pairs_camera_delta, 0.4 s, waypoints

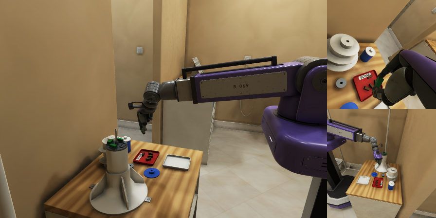R -97 94 939, -2 95 31, -35 -30 89, 5, tips 15 29 122, 15 64 122, 7 32 71, -8 28 65, -17 31 57. Camera 584, 2 -95 -30

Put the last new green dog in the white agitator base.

position x=-47 y=-52 z=-152 rotation rx=-1.0 ry=+23.6 rz=+7.6 grip=-5 thumb thumb_x=+2 thumb_y=+16 thumb_z=-5 index index_x=+2 index_y=-13 index_z=-3 middle middle_x=+0 middle_y=+0 middle_z=+0 ring ring_x=+0 ring_y=+0 ring_z=+0 little little_x=+0 little_y=+0 little_z=+1
